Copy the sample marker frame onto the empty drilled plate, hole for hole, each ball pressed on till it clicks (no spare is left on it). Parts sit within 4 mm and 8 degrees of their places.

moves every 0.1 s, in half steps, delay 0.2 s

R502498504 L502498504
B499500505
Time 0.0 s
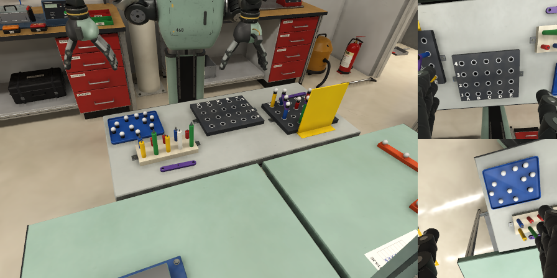C541 R405595458500600501598500521126t500425645i523574647m500574647r477574647e377517527 L532596469501600500402501480126t500576645i523426647m500426647r477426647e565516539

B496500519
B493499536
B490498551
B488498560
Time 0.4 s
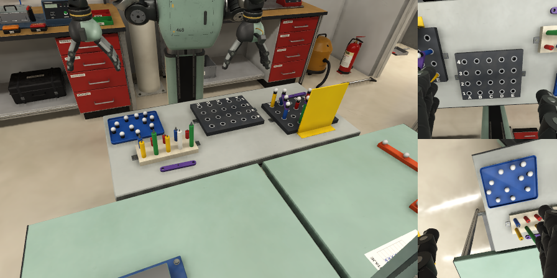C541 R409596456500600501597500524126t500425645i523574647m500574647r477574647e379517526 L536596472501600501403501476126t500576645i523426647m500426647r477426647e566516542

B488498562
B488499561
B490499552
B493499537
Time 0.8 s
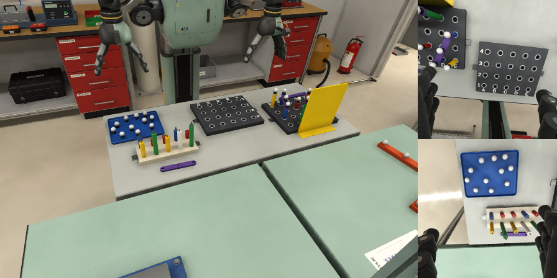C541 R434595451500600501591500541126t500425645i523574647m500574647r477574647e390517515 L556596490500600500409501459126t500576645i523426647m500426647r477426647e572516563

B497499520
hold
hold
hold
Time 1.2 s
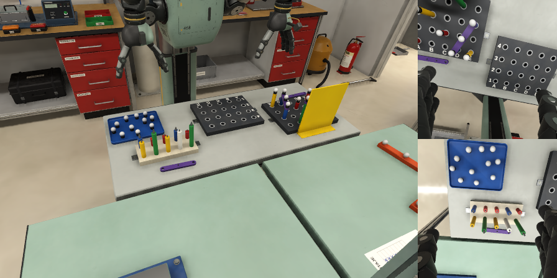C541 R447595451499600501587500550126t500425645i523574647m500574647r477574647e400517508 L565596501500600500413500451126t500576645i523426647m500426647r477426647e575516577

hold
hold
hold
hold
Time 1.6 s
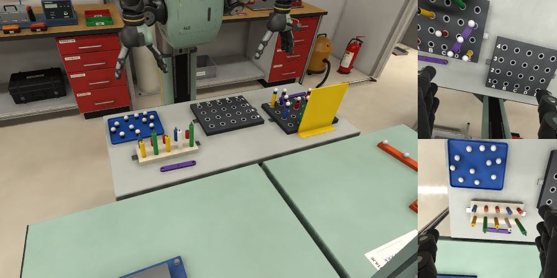C541 R447595450500600501587500549126t500425645i523574647m500574647r477574647e399517508 L565596500500600500413501451126t500576645i523426647m500426647r477426647e575516577

hold
L501498502
R500490504e505492497 L500492504e498494496
R500478504e505482497 L500480504e498484496
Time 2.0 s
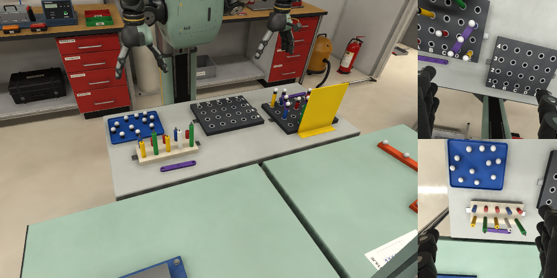C541 R447596450500600501587500549126t500425645i523574647m500574647r477574647e399517508 L565596500500600500413501451126t500576645i523426647m500426647r477426647e575516577

R502466504e505470496 L500468504e500472496
R502458504e506462495 L502458504e498462496
R502450504e508456498 L502450504e496458495
R502446504e509454500 L502448504e494456496
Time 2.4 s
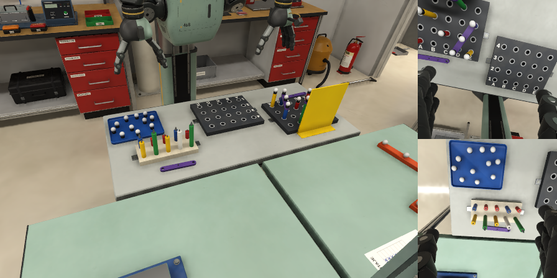C541 R447589450500600501587500549126t500425645i523574647m500574647r477574647e400511508 L565590500500600500413501451126t500576645i523426647m500426647r477426647e574510577

R499452503e506456499 L500454504e496460495
R499458503e505460497 L499458503e497462495
R502460504e505460497 L501460502e497462495
R502456504e505458497 L501456502e498460496
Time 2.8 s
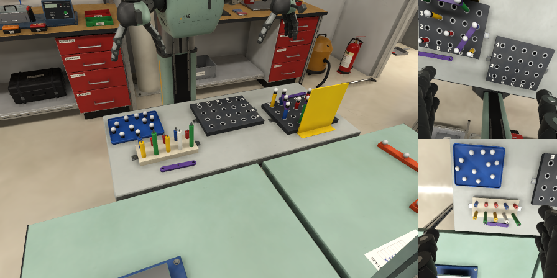C541 R447580450500600501587500549126t500425645i523574647m500574647r477574647e400504509 L565581501501600500413501451126t500576645i523426647m500426647r477426647e574502577

R500456504e505460496 L502456504e500462496
R500458504e505460496 L500460504e500462496
R502456504e507458497 L500458504e498460496
R502458504e507460497 L502458504e498462496
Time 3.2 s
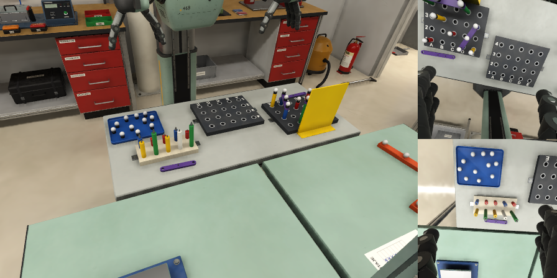C541 R447571450500600501587500549126t500425645i523574647m500574647r477574647e400495509 L565571500500600500413501451126t500576645i523426647m500426647r477426647e574494577

R502460504e505462496 L502460504e500462496
R500460504e505462496 L500462504e499462494
R500456504e505460497 L500458504e497460495
R502458504e505460496 L500458504e497462495
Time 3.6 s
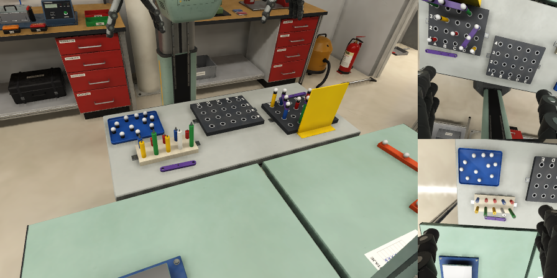C541 R447562450500600501587500549126t500425645i523574647m500574647r477574647e400486509 L565563500500600500413501451126t500576645i523426647m500426647r477426647e574485577

R502462504e505462496 L502462504e502464495
R500468504e503464492 L502470504e504466494
R499478503e503474492 L502478504e504474494
R501490502
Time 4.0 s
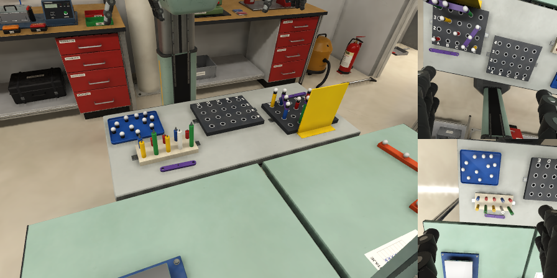C541 R447554450500600501587500549126t500425645i523574647m500574647r477574647e400477509 L565554500500600500413501451126t500576645i523426647m500426647r477426647e574476577

hold
hold
hold
hold
